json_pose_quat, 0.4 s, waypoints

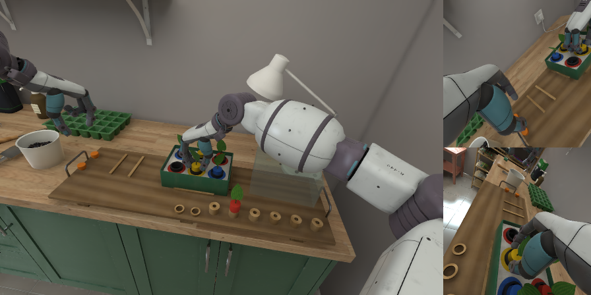R 717 -71 1037, -1 -1 -100, 34 94 -1, 27, tips 21 33 153, 34 80 155, 9 81 155. L 675 278 1152, 0 0 -100, -94 35 0, 28, tips 22 -25 153, 22 -91 155, 9 -54 93. Base. Camera 172 -193 1488, 82 6 -56, 13 -99 8
{"right": {"position": [0.717, -0.071, 1.037], "rotation": [0.002, -0.174, -0.985, 0.004], "gripper": 0.027, "thumb": [0.021, 0.033, 0.153], "index": [0.034, 0.080, 0.155], "middle": [0.009, 0.081, 0.155]}, "left": {"position": [0.675, 0.278, 1.152], "rotation": [0.001, -0.570, 0.821, 0.000], "gripper": 0.028, "thumb": [0.022, -0.025, 0.153], "index": [0.022, -0.091, 0.155], "middle": [0.009, -0.054, 0.093]}, "base": [0.000, 0.000, 0.000]}

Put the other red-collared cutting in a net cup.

{"right": {"gripper": 0.033, "thumb": [0.021, 0.032, 0.153], "index": [0.034, 0.084, 0.155], "middle": [0.009, 0.083, 0.155]}, "left": {"position": [0.675, 0.278, 1.151], "thumb": [0.022, -0.024, 0.153]}}
